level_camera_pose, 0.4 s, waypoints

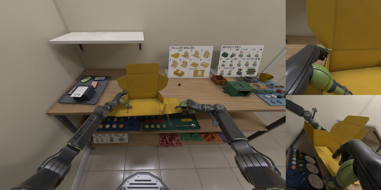R 250 527 409, -68 70 22, -67 -71 20, 33, tips 15 14 125, 15 79 125, 6 44 74, -10 40 66, -22 39 59. L -105 512 499, 71 60 37, 14 39 -91, 96, tips 27 13 123, 22 -106 124, 4 -106 125, -13 -107 122, -28 -104 103. Base. Head 0 43. Camera 542, 0 68 73, 100 0 0
R563632352432570522433429520033t500500500i500500500m500500500r500500500l500500500 L474628375571560537514539409096t500500500i500500500m500500500r500500500l500500500 B500500500 E500500

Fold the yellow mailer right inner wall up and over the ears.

R562631352i500500501 L474632374568562538511542410096t466502494i501501501
